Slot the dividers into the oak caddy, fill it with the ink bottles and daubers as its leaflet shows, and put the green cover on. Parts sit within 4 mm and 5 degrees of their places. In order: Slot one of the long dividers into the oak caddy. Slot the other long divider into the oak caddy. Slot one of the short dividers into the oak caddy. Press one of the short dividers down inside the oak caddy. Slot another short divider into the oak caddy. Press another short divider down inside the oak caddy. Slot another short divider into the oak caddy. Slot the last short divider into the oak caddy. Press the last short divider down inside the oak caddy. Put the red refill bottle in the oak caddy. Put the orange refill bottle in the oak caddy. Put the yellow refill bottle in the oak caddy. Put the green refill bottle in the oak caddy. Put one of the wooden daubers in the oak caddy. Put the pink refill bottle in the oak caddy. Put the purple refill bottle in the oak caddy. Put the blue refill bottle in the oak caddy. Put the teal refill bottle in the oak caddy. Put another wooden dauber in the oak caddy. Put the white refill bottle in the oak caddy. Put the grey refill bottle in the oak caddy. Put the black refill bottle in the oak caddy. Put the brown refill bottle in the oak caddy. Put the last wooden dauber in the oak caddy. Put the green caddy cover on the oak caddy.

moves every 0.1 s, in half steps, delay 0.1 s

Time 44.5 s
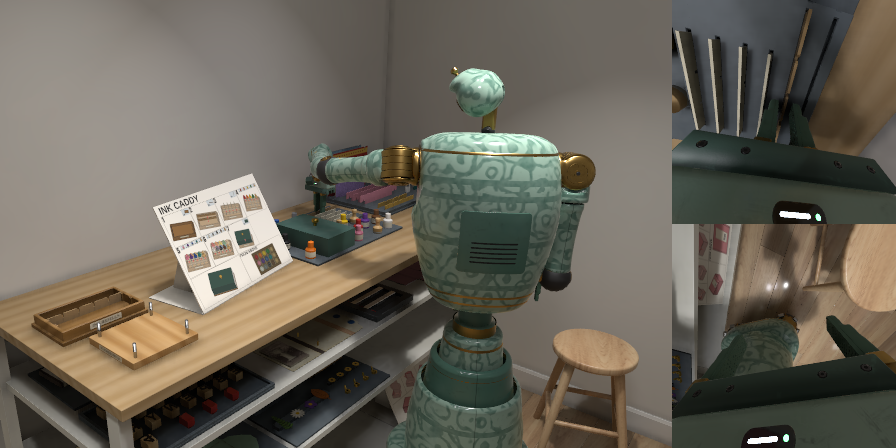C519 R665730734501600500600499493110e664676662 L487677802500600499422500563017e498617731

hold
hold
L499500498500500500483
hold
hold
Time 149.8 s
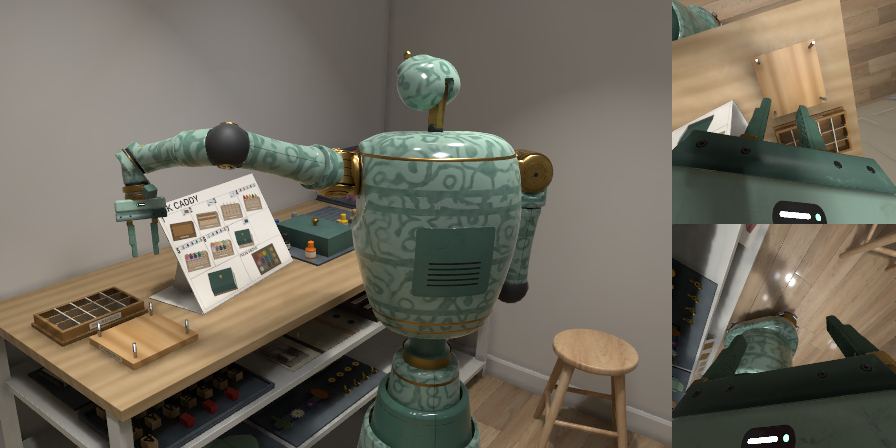C519 R607722692501600500599499511110e619666621 L392632578512595471407500463036e446565556

L500498500e497560482
Le496560486
Le498556490
Le496544496
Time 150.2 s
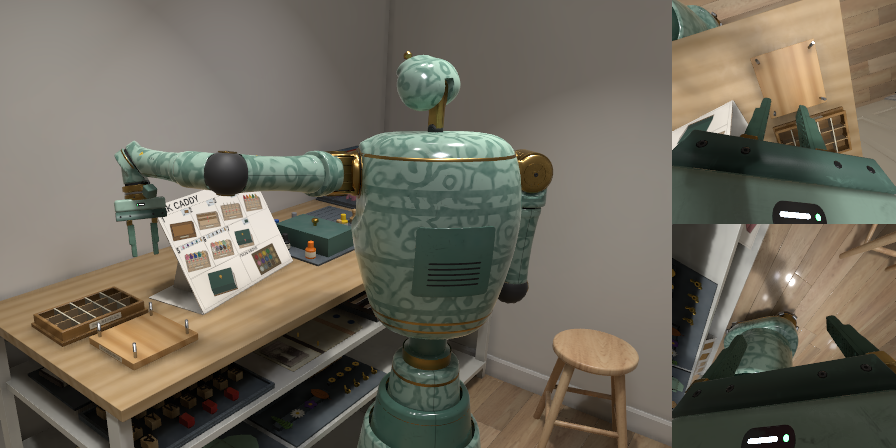C519 R607722692501600500599499511110e619666621 L392631578512595471407500462036e445578553

hold
hold
hold
L505498507500504500500
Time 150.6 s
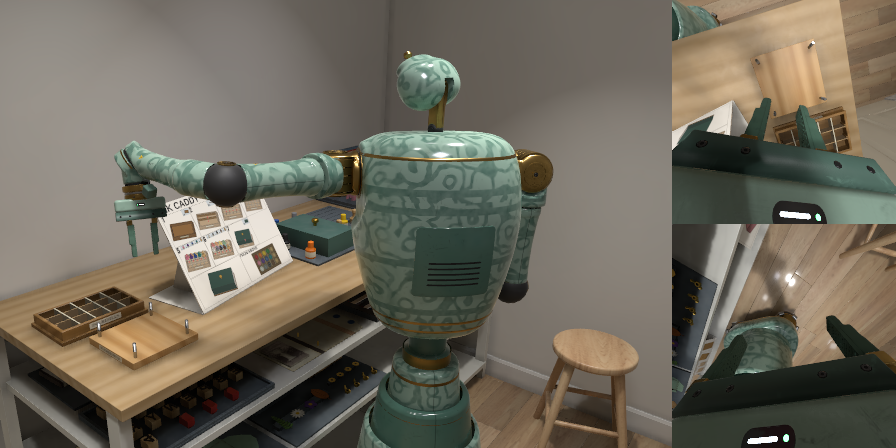C519 R607722692501600500599499511110e619666621 L392632578512595471407501463036e445581553

L512496516501508501500
L523494531501516501500
L533492545501522501500
L541492560504530501500e501502499
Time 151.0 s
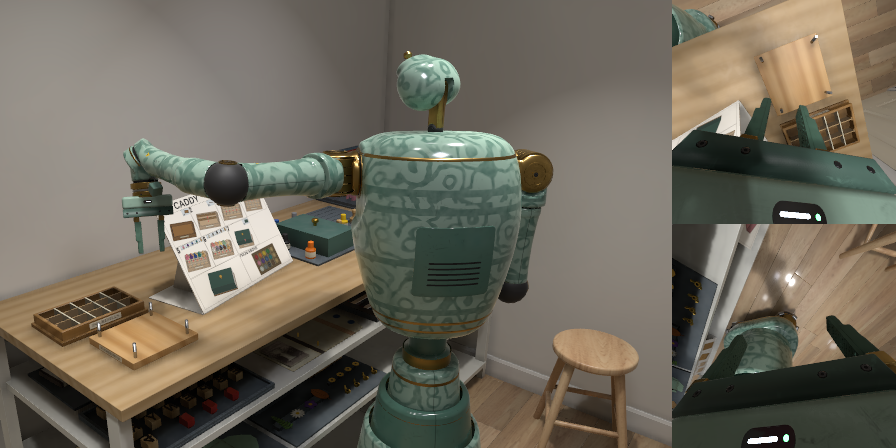C519 R607722692501600500599499511110e619666621 L395631583509595470404500471036e446580552

L548492569506534500500e499504501
L553494576506536500500e493502507
L555500580506538500500e487500515
L556504582506538500500e483508517
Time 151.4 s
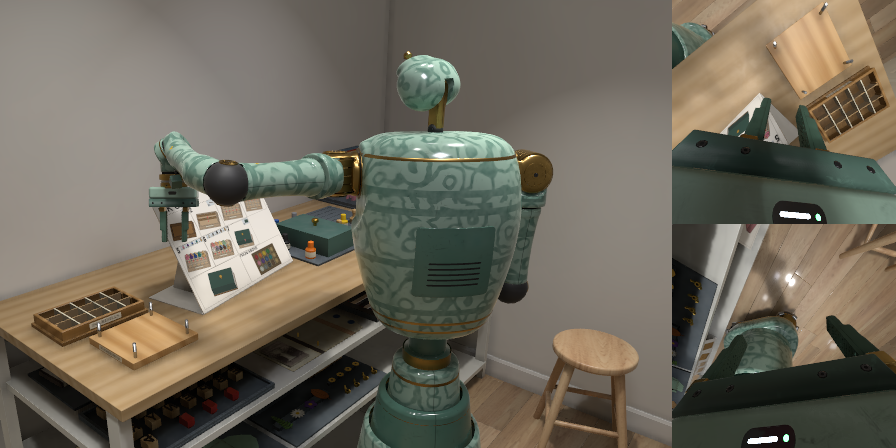C519 R607722692501600500599499511110e619666621 L407630600499596473400499500036e445580553

L556510582507536498500e477514523
L556514582507536498500e472514531
L556516582505536497500e467514540
L558520586505538497500e463516548
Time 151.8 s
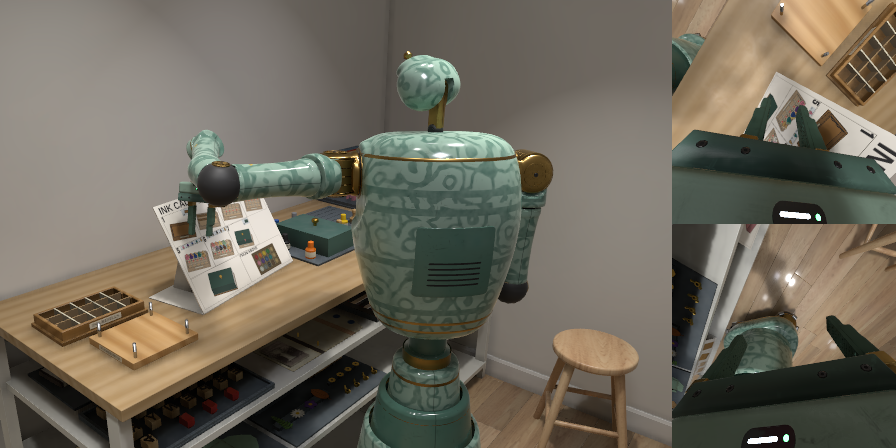C519 R607722692501600500599499511110e619666621 L419632618493597477404500527036e439583560

L559522587505538497500e461516553
L559522587505536497500e459518565
L558522586505536497500
L558522586505538497500
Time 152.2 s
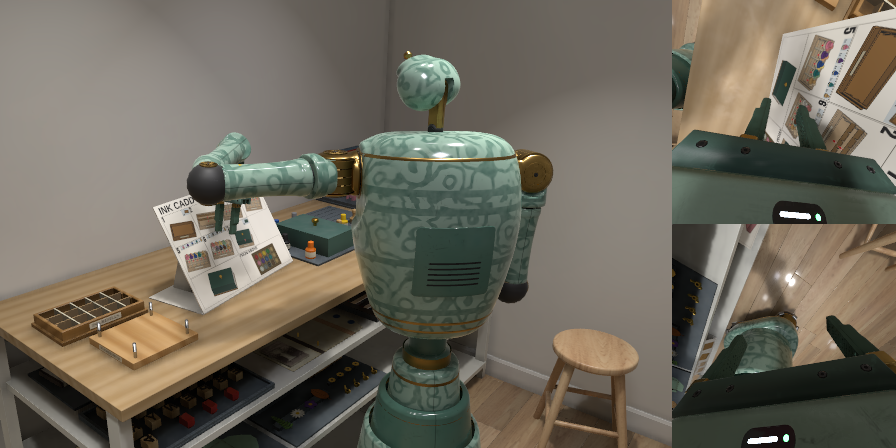C519 R607722692501600500599499511110e619666621 L431637636489598483414500552036e430586574

L558522586504538496500
L558522586504538496500
L558522586504538496500
L559520587503538497500
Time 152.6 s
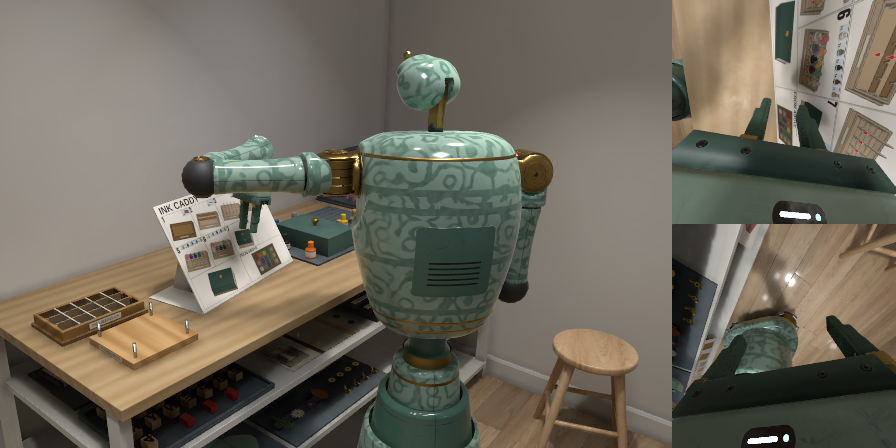C519 R607722692501600500599499511110e619666621 L444642655488599488433501574036e424587594

L559518587504536498500
L559518587503536500500
L561518588501538499500
L562518590500538500500
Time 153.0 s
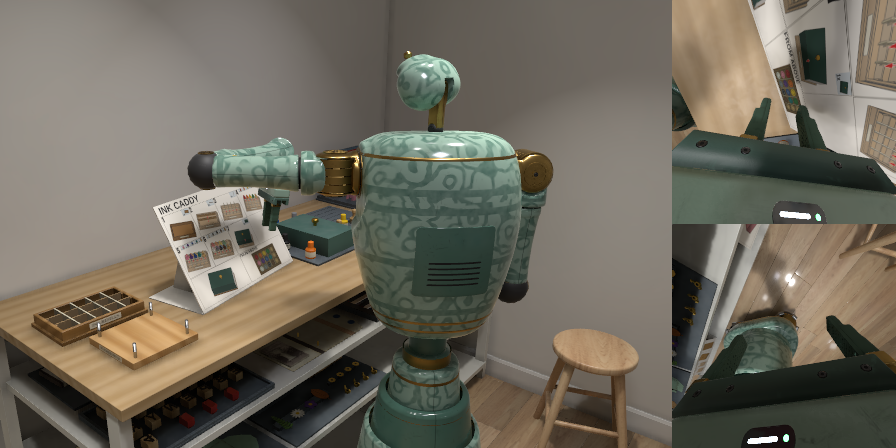C519 R607722692501600500599499511110e619666621 L457646673486599492455500589036e423589618

L564516591500536503500e525508613
L565516590502536504500e537506613
L565514590500536506500
L565512590501534508500
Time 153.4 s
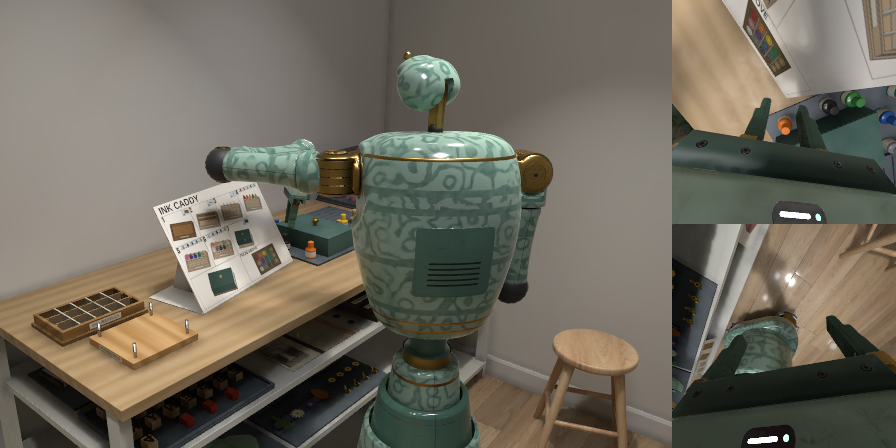C519 R607722692501600500599499511110e619666621 L470650692481598496481501598036e431591642

L567510591501534511500
L567510591501534514500
L566508588501532514500
L568504587504532517500
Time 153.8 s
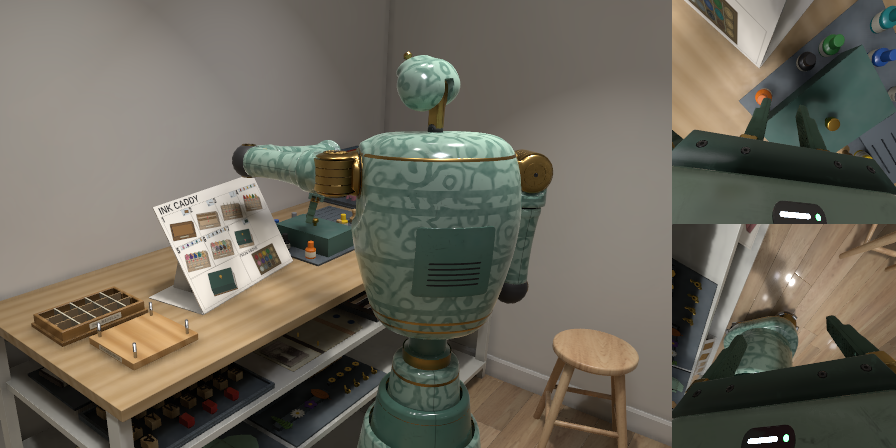C519 R607722692501600500599499511110e619666621 L483652709473596500502501600036e442593658

L565502584505532518500
L564500581506532521500
L564500581506532521500
L563498580508530521500
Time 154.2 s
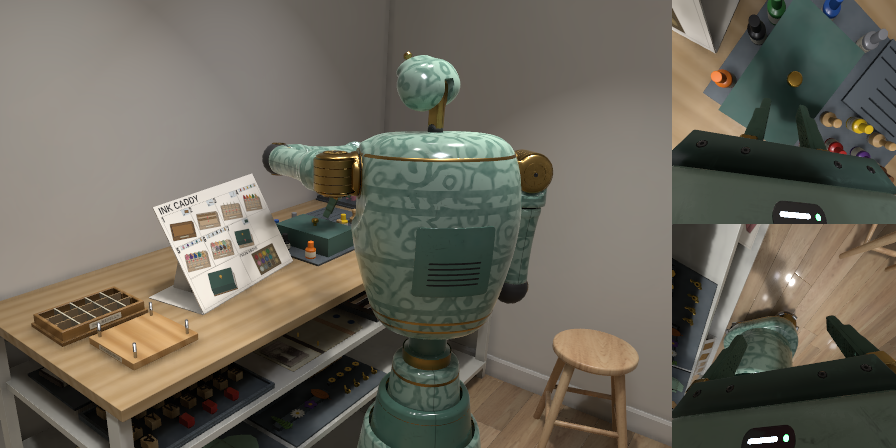C519 R607722692501600500599499511110e619666621 L499653729460591511528501596036e466595677

L561498578511530521500
L561500576511530521500
L563502574513530522500
L560506571514530520500
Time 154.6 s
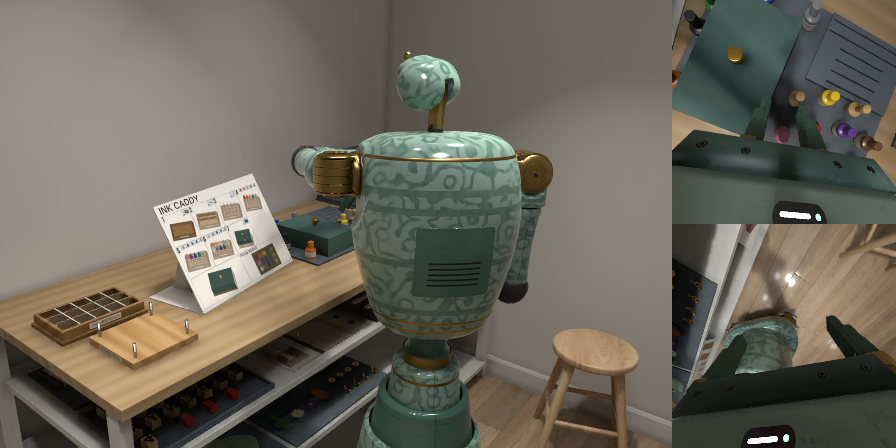C519 R607722692501600500599499511110e619666621 L512653745450583527548501588036e486599683

L552512565514526518500
L540524549511520512500
L527530532509514508500
L514530518
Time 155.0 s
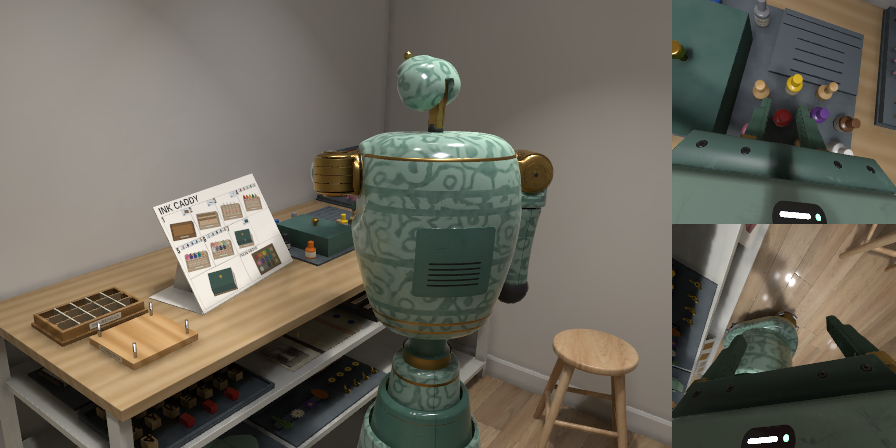C519 R607722692501600500599499511110e619666621 L521658756448576539560501580036e500603684

L502522507503504503500
L499512501
hold
hold
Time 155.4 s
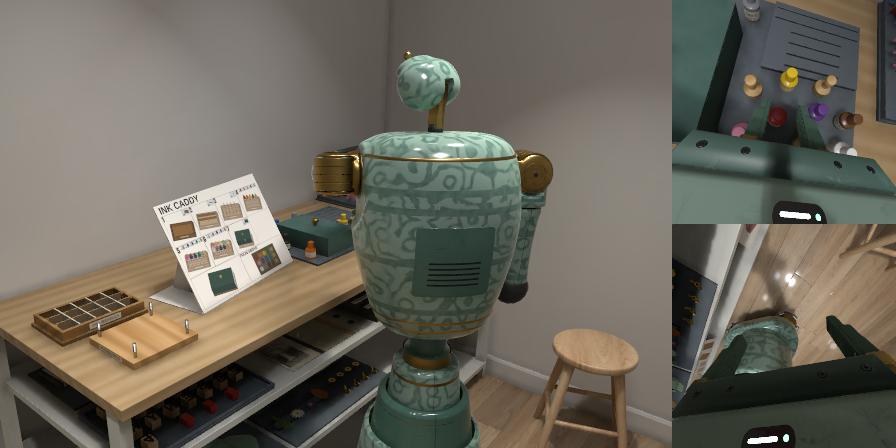C519 R607722692501600500599499511110e619666621 L522661757447574541562500579036e502605683

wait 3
L497498500
hold
L499500499
hold
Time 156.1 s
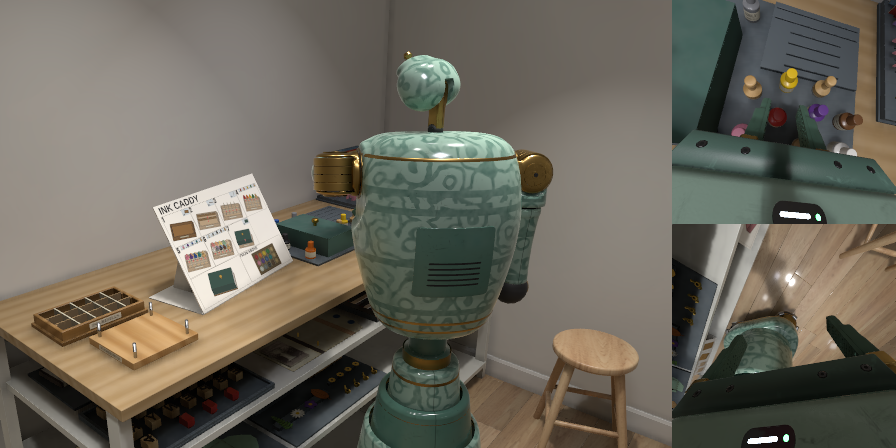C519 R607722692501600500599499511110e619666621 L522661757447574541562500579036e501605683

hold
L500506497
L498516496
L498528496
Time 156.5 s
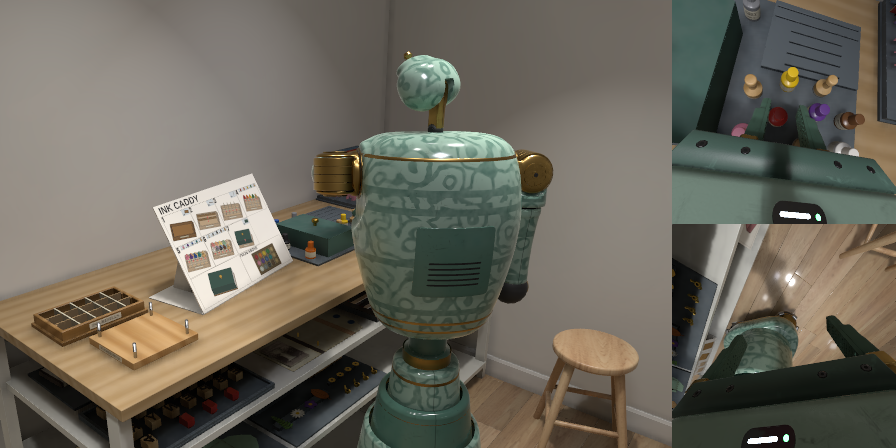C519 R607722692501600500599499511110e619666621 L521663757447574541562500579036e501606683

L500536497
L501530499
L500520500
hold
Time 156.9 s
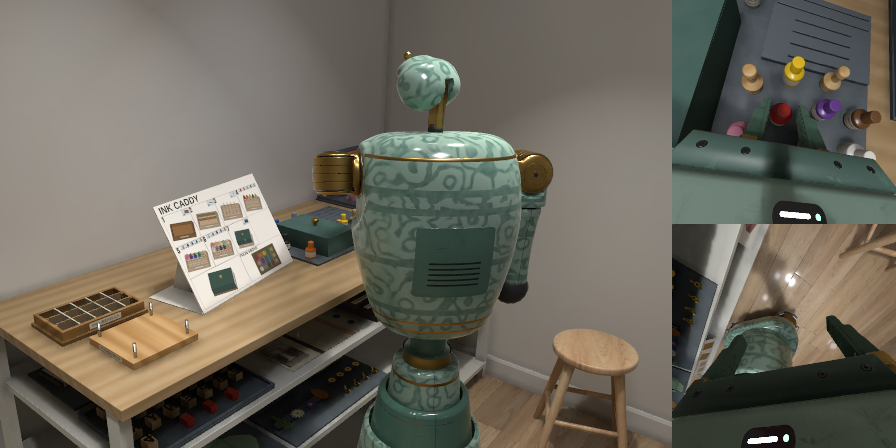C519 R607722692501600500599499511110e619666621 L521668757447574541562500579036e503609683

hold
hold
L501500499501500499464
hold
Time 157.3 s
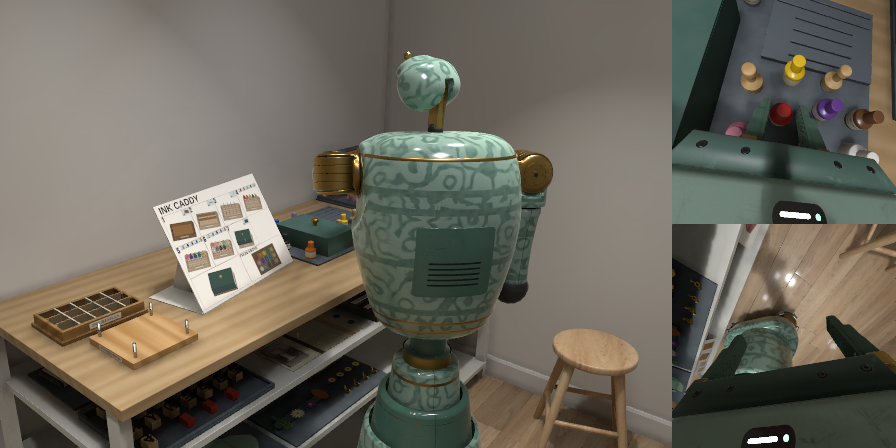C519 R607722692501600500599499511110e619666621 L521669757448574542562500579018e503610682

hold
hold
L499498499
L499488499
L499474499
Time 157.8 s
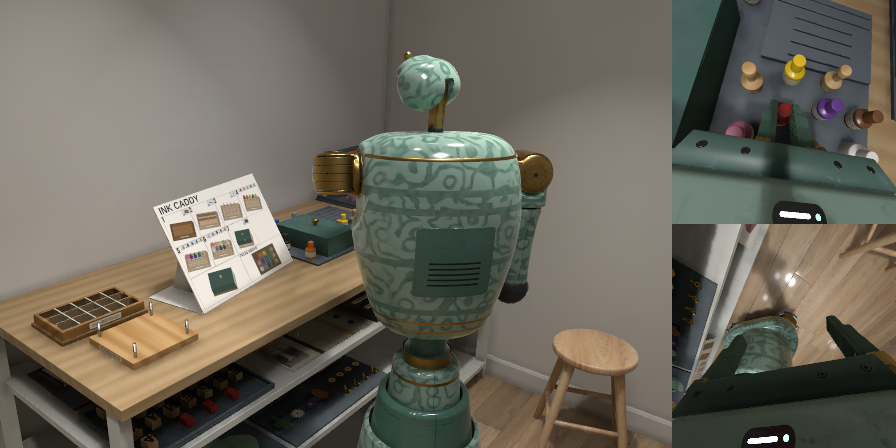C519 R607722692501600500599499511110e619666621 L521669756448574542562500579017e502610682

L491450498
L480430496
L457420491500500503500
L434418487502500504500e422454498
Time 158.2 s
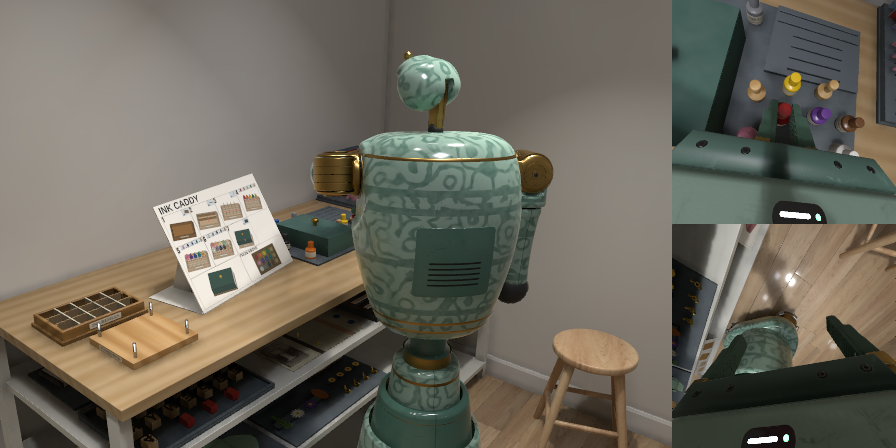C519 R607722692501600500599499511110e619666621 L517655756448574542562500578017e493603683

L415422484503500505500e407454490
L405430480503500505500e405460483
L402440478503500505500
L399442478503500505500
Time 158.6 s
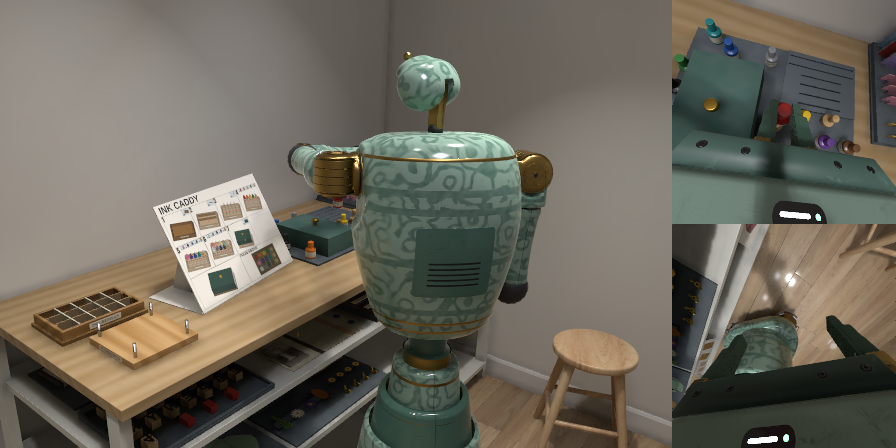C519 R607722692501600500599499511110e619666621 L501642752446571545563499578017e478596682

L399448475503500505500
L398450474503500505500
L398452474503500508500
L396452472505498507500
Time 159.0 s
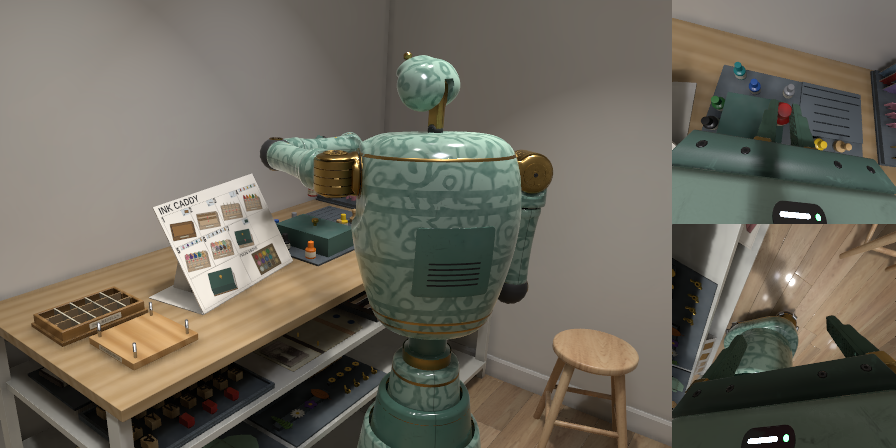C519 R607722692501600500599499511110e619666621 L479631747444568547564499577017e459591673

L397454468505498507500
L399454464505500507500
L400454462506500508500
L401456461506500508500
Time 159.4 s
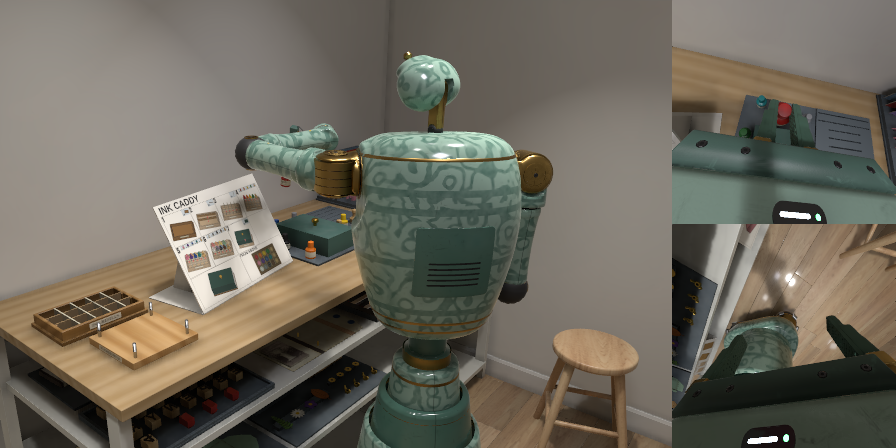C519 R607722692501600500599499511110e619666621 L454620739440562550564500577017e441587657

L402460456505498507500
L404462452505498507500
L406464446505496507500
L407466442505496507500
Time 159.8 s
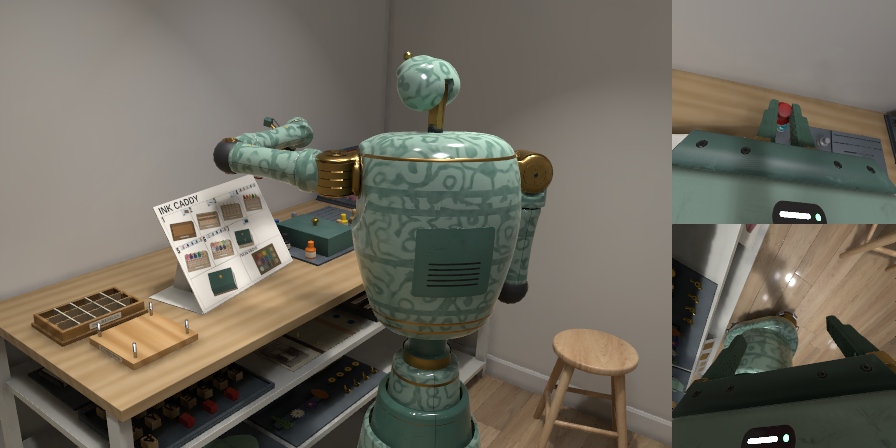C519 R607722692501600500599499511110e619666621 L434612729436558551563500578017e430587640

L410470439504494504500
L411474432503492503500
L413480426500492500500
L416486423499490499500
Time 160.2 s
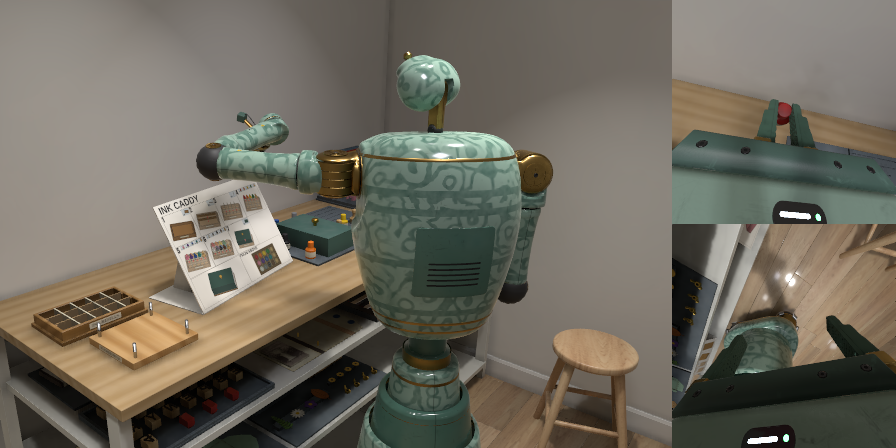C519 R607722692501600500599499511110e619666621 L414606715433555549559500581017e424587621

L420492418499488499500
L424496414497486497500
L427500411497484495500
L428504410495484493500
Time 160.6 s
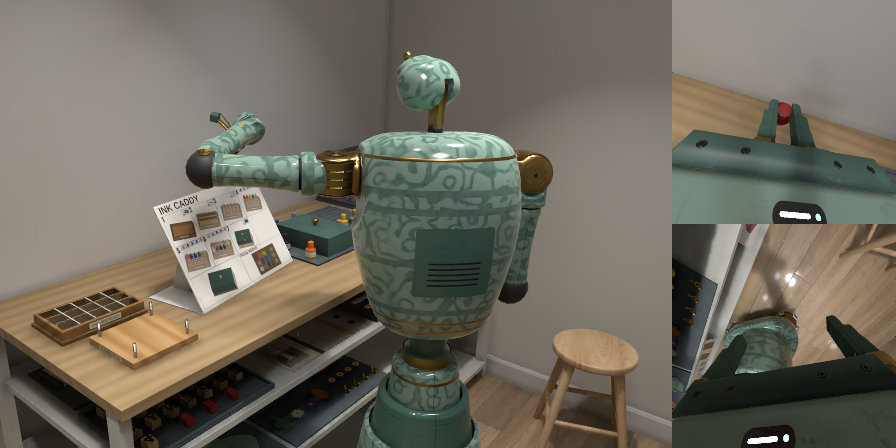C519 R607722692501600500599499511110e619666621 L397606697430558542551500586017e423587604

L430508407495482493500
L432512405495482490500e507508434
L435514405495482490500
L436516406495482490500
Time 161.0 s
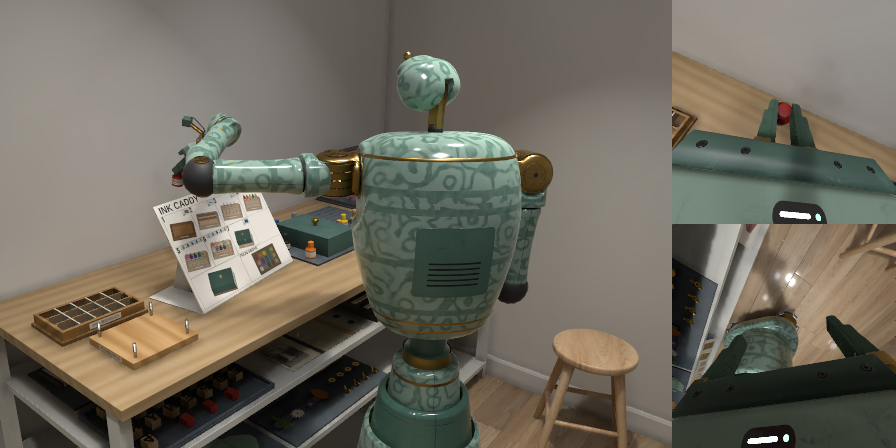C519 R607722692501600500599499511110e619666621 L382608676429564531539500592017e425588589

L436518406495482490500
L435518405495482490500
L436518406497482492500e517510454
L436518406498484493500e516514461
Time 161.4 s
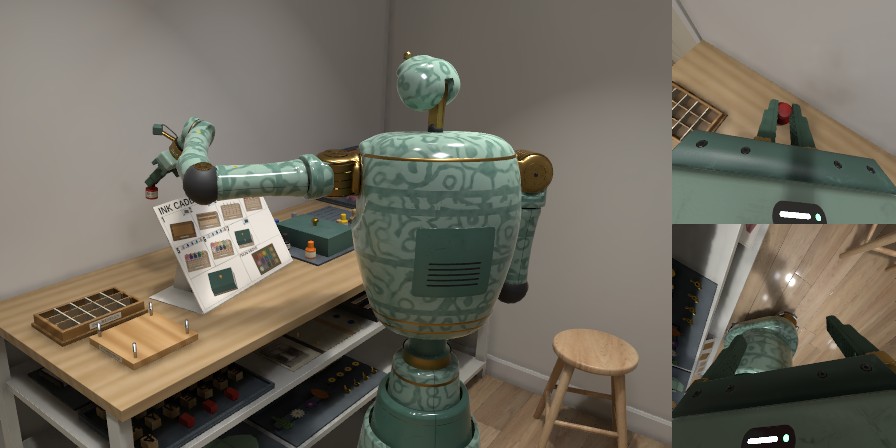C519 R607722692501600500599499511110e619666621 L368612656431569519527500596017e428589578

L436520406498484493500e516512464
L436522406498484493500e515506468
L438524407500484494500e514504472
L439526409498486496500e513506477
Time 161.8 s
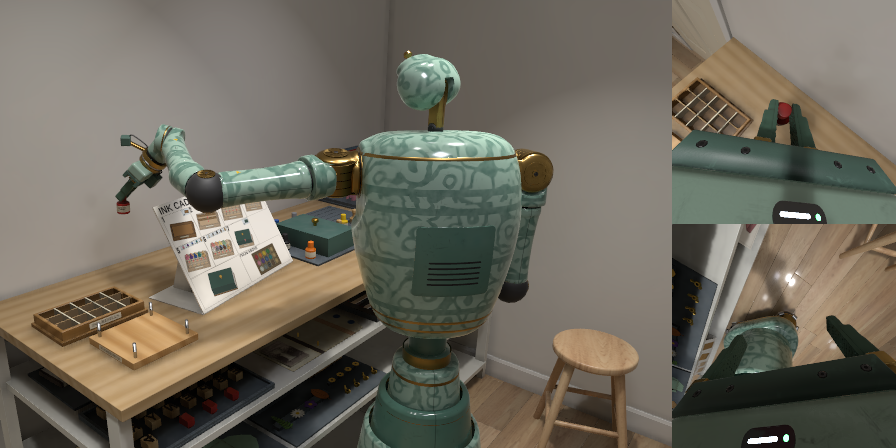C519 R607722692501600500599499511110e619665621 L354617636433573511516500599017e431591571

L439528409500486497500e509508484
L441530410500486497500e508512488
L445536408499486499500e505510491
L448540408500486500500e504510493
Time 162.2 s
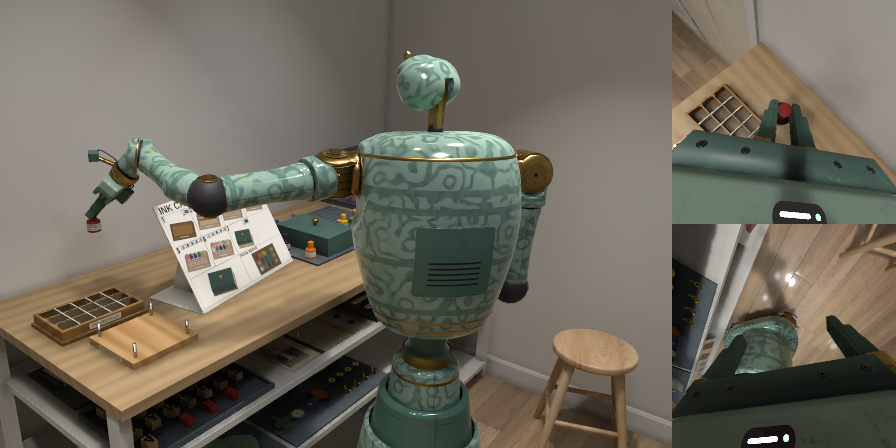C519 R607722692501600500599499511110e619666621 L342625616434575504506500600017e433593568

L452546407500486500500e508512491
L458552409499488501500e507512493
L465558413499488501500e504516496
L471564415499488501500e503520497
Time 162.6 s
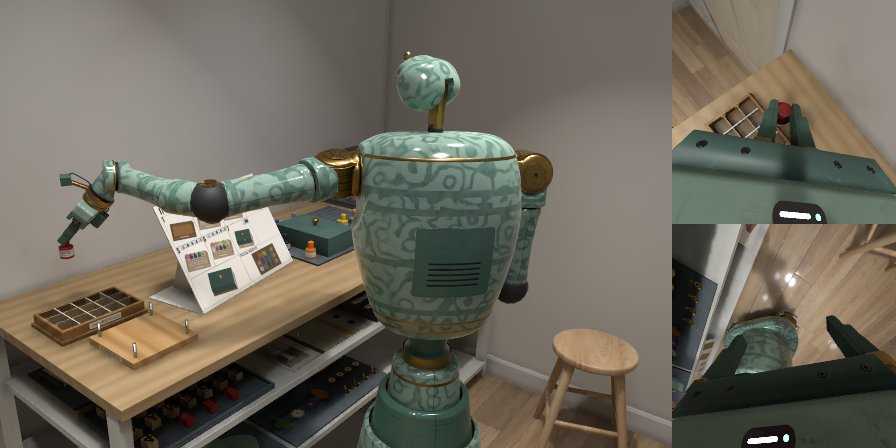C519 R607722692501600500599499511110e619666621 L332636596434575497496500600017e434596567

L477570423500490503500e504524501
L483572434500490503500
L492568455
L497558476500496500500
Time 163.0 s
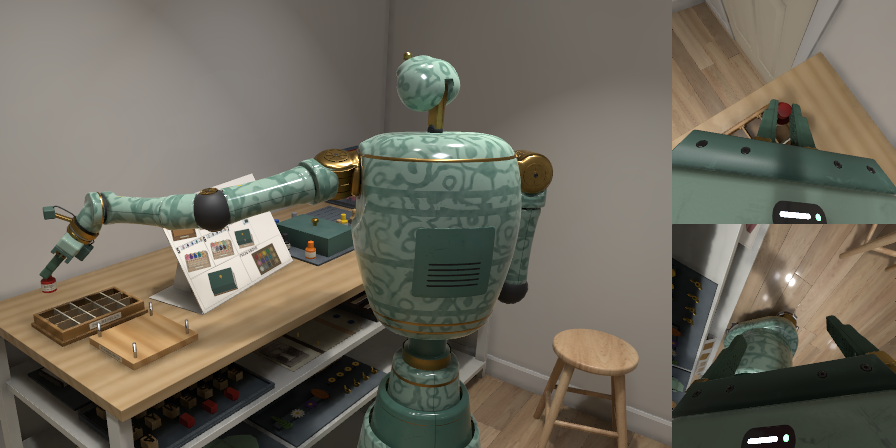C519 R607722692501600500599499511110e619667621 L328651582434575493489500599017e434601568

L498540490500498500500
L499524499
L501510501
L501502501
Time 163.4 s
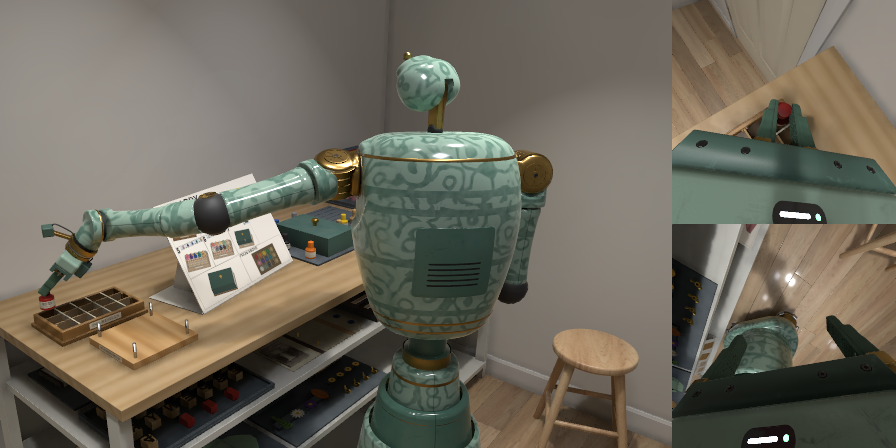C519 R607722692501600500599499511110e619667621 L328658581434574492488500599017e434602570

hold
hold
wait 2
L503498500
hold
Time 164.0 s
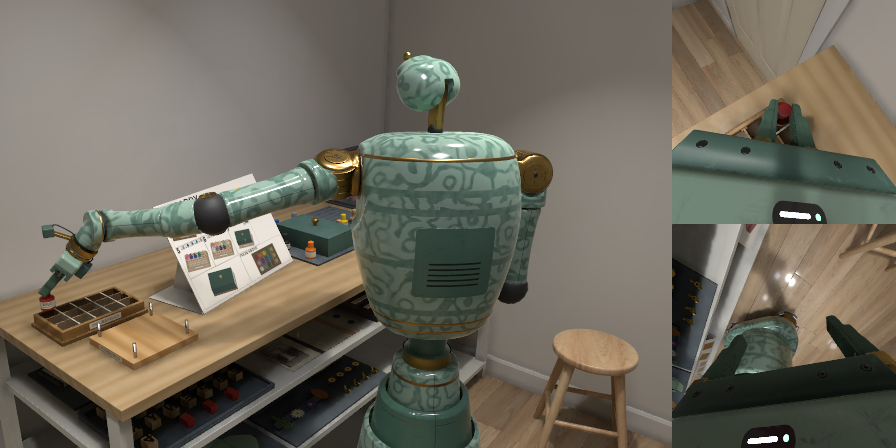C519 R607722692501600500599499511110e619667621 L328658581434575492488500599017e434603569

hold
hold
L501506501501500499500
L501514501504500496500
L500522503
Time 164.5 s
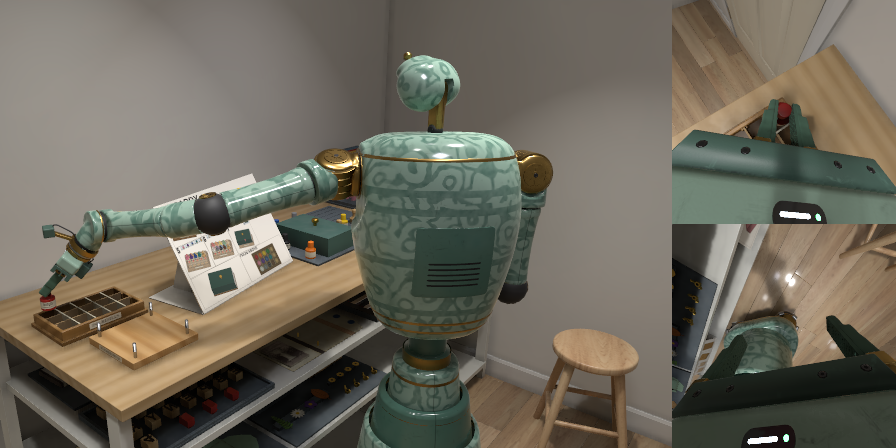C519 R607722692501600500599499511110e619667621 L328658581434575492488500599017e434603570

L499528501
L500528500501500499500
L501528499
L501522499
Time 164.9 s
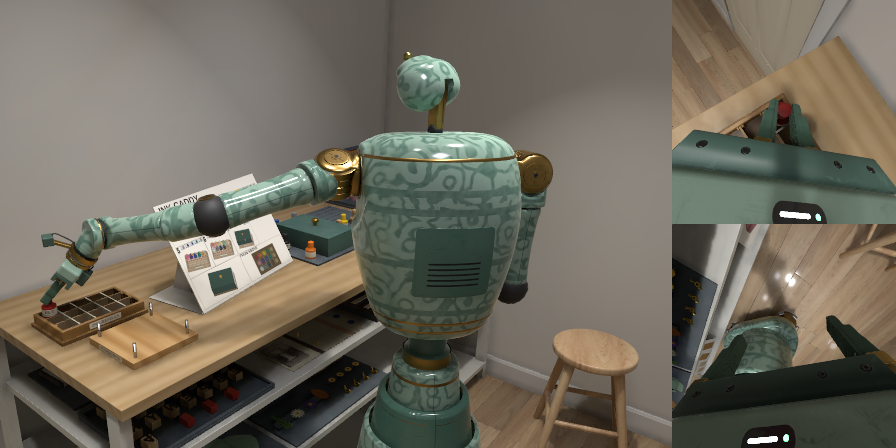C519 R607722692501600500599499511110e619667621 L328664581436576494488498599017e433605572

L501516501
L501508501
hold
hold
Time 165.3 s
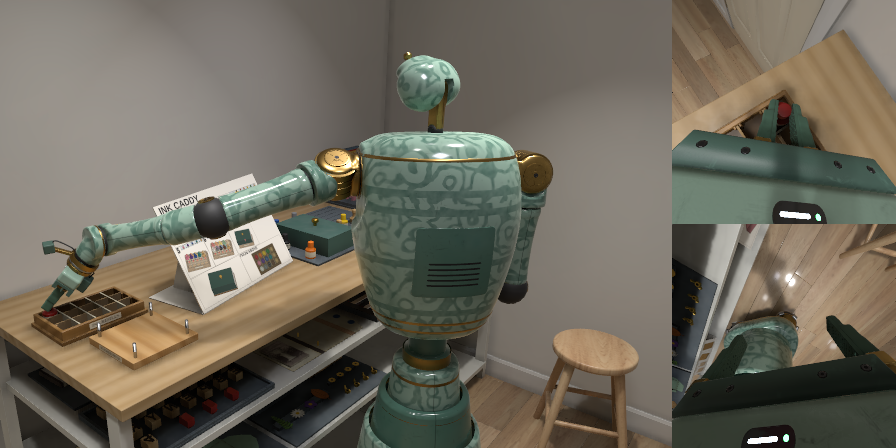C519 R607722692501600500599499511110e619667621 L328668581436576494488498599017e433606574

L500502500500500500510
hold
hold
hold
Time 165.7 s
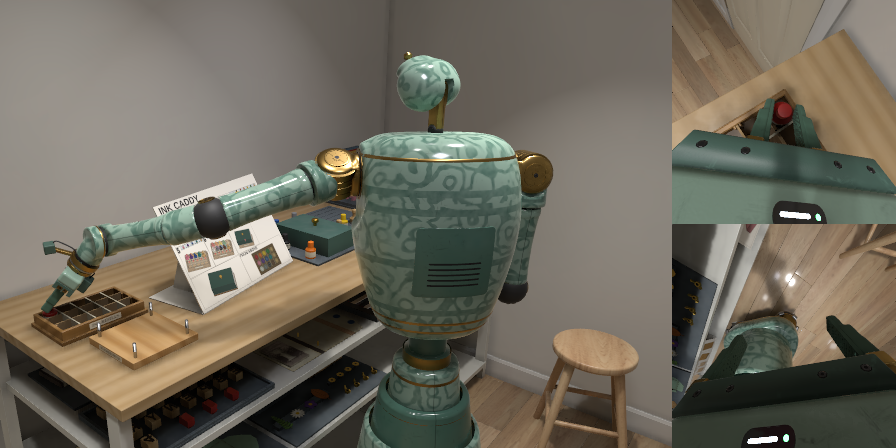C519 R607722692501600500599499511110e619667621 L328668581436576494488498599027e433607574

L501496499
L501488499
L500476500
L501460501e505486486
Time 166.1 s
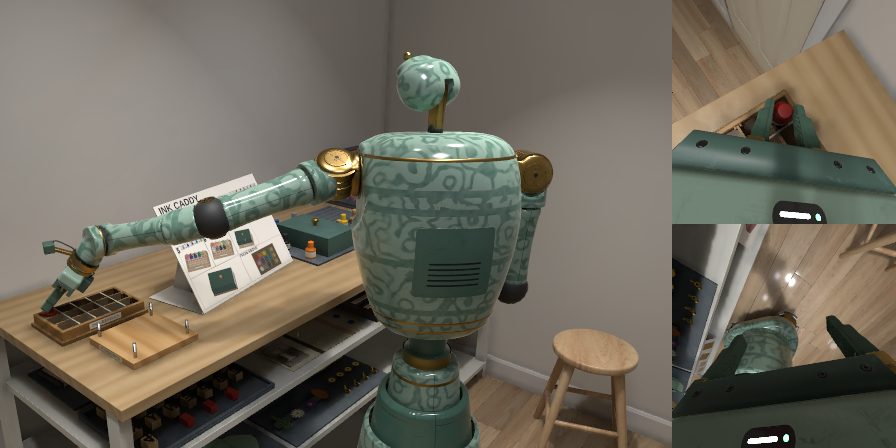C519 R607722692501600500599499511110e619667621 L328667581436576494488498599027e433606573

L505444510500500497509e506482484
L513428528500498494500
L521420548499496492500
L528420565501494490500
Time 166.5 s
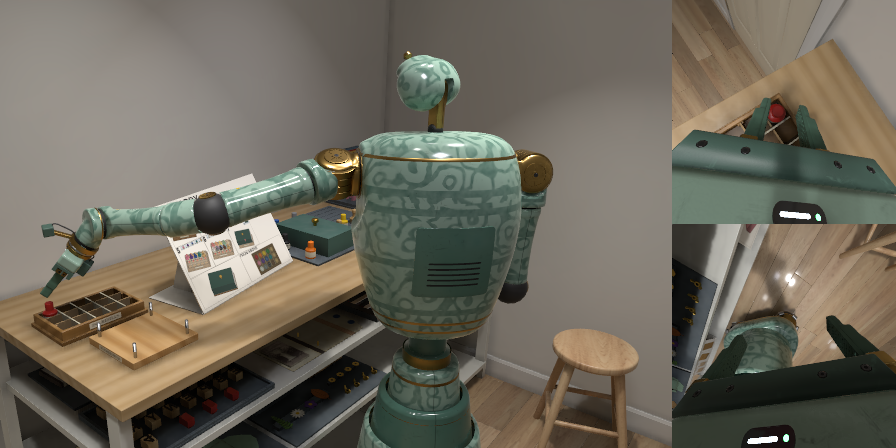C519 R607722692501600500599499511110e619666621 L330653586438578493487498599036e433599569

L532426576501492487500
L535434581501492487500e483476525
L538440584501492487500e482482532
L541444587502492489500
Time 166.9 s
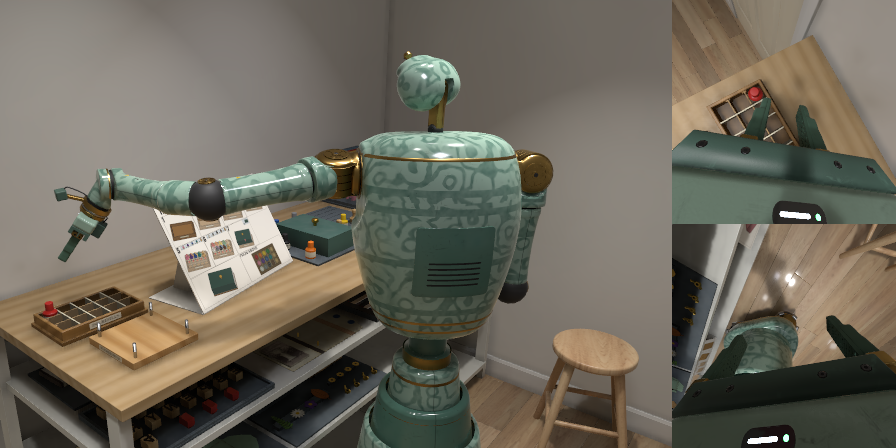C519 R607722692501600500599499511110e619666621 L336640599444582491483499599036e431595572

L545450591501490490500
L550456592501490490500
L554464593502490491500
L558472591501490493500
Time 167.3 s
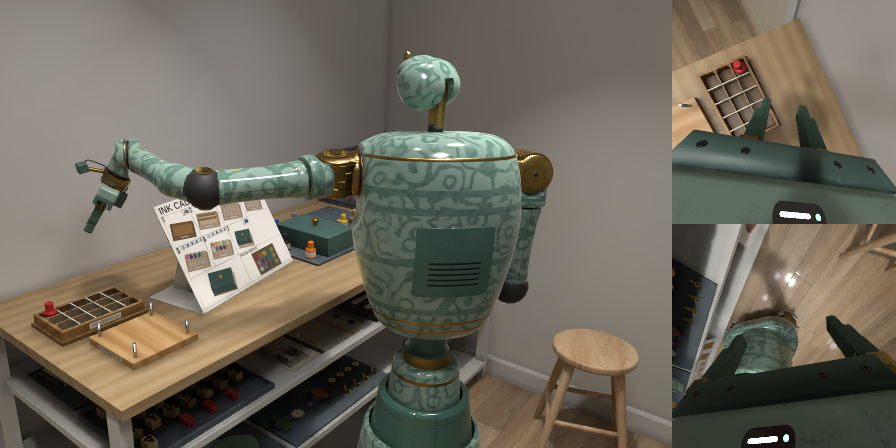C519 R607722692501600500599499511110e619666621 L347628621452587488475500597036e427589581

L562478593501490493500
L567482591501490496500
L571486589501490496500
L572490588502492494500
